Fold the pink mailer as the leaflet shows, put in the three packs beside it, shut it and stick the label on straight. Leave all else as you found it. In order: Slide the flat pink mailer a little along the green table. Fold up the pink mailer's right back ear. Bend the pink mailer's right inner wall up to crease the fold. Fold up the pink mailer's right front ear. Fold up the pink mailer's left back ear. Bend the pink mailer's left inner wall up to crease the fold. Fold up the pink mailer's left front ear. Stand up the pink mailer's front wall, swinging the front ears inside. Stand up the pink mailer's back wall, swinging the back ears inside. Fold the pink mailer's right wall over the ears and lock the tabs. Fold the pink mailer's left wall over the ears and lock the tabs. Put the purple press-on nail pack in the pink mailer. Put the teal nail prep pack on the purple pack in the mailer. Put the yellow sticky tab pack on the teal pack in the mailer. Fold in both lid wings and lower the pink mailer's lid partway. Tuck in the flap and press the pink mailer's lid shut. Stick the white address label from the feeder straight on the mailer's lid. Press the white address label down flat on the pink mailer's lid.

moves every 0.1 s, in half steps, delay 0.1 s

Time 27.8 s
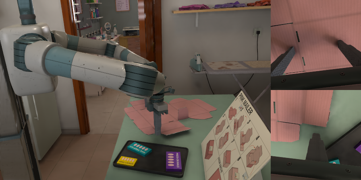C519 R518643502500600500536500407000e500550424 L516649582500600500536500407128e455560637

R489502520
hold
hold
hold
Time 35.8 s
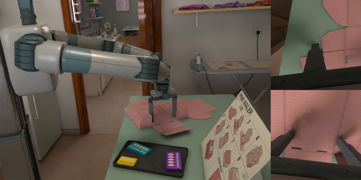C519 R531649552500600500593500536128e506554475 L528644624500600500536500407000e449555648

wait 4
L500498497
hold
L501498496
hold
hold
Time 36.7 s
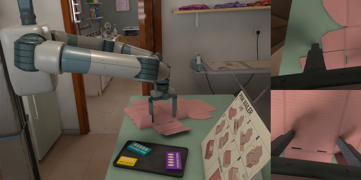C519 R531649552500600500593500536128e506554475 L528645624500600500536500407000e449556647

hold
L499512499
L499524499
L500530494
L504524490
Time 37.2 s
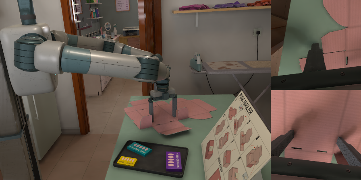C519 R531649552500600500593500536128e506554475 L528647624500600500536500407000e449557647

L507514484
L507504482e514498483
L504490484
R497514497 L503478489
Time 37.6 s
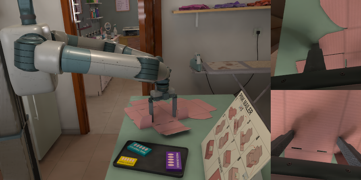C519 R531649552500600500593500536128e506554475 L529650622500600500536500407000e450558645

L504466487
R497514497 L504460484
L505458480
L507458476
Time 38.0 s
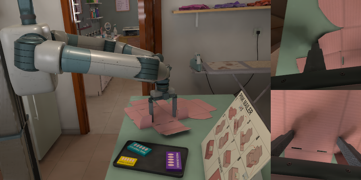C519 R531649552500600500593500536128e506554475 L529644621500600501536501407000e451555645

L510460473
L510468473
L503488489
L496510507
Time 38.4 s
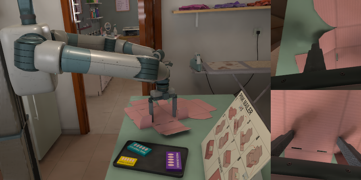C519 R531649552500600500593500536128e506554475 L530638618499600501536501407000e452552645

L490532518
L489542523
R497514497500500500500 L490548518
L493546513
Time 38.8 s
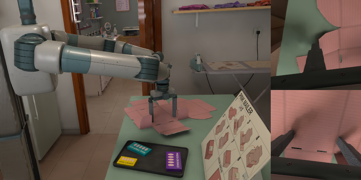C519 R531649552500600500593500536128e506554475 L529643621500600500536500407000e451554646

L499534501
L503516489
L506488483e511492489
L507466482e513476493
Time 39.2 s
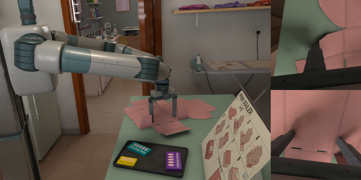C519 R531649552500600500593500536128e506554475 L529649621500600500536500407000e450558645

L508452477e511474494
L511450472e517474489
L514450463e520478483
L515454459
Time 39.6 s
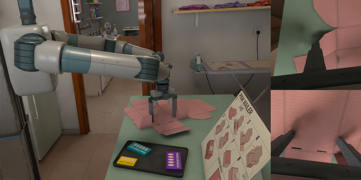C519 R531649552500600500593500536128e506554475 L531641618500600500536500407000e452554644

L518462450
L522474446
L524492439
L524510439
